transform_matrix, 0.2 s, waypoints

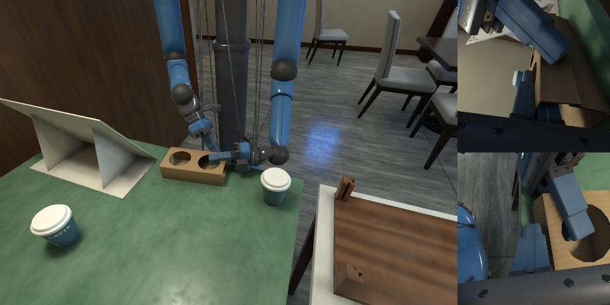R 392 -37 48, 36 49 -79, 93 -13 34, 0. L 446 -40 56, 13 -99 -1, -3 1 -100, 6. Base. Camera 997 55 557, -76 -5 -65, -6 100 -2
right matrix: -0.063 0.931 0.361 0.392 0.862 -0.131 0.489 -0.037 0.502 0.342 -0.794 0.048; gripper: 0.000
left matrix: -0.991 -0.032 0.128 0.446 -0.128 0.006 -0.992 -0.040 0.030 -0.999 -0.010 0.056; gripper: 0.006
base: 0.000 0.000 0.000

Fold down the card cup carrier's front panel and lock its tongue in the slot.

right matrix: -0.061 0.929 0.364 0.395 0.864 -0.133 0.486 -0.037 0.500 0.344 -0.795 0.047
left matrix: -0.992 -0.047 0.119 0.442 -0.120 0.011 -0.993 -0.039 0.046 -0.999 -0.017 0.054; gripper: 0.000
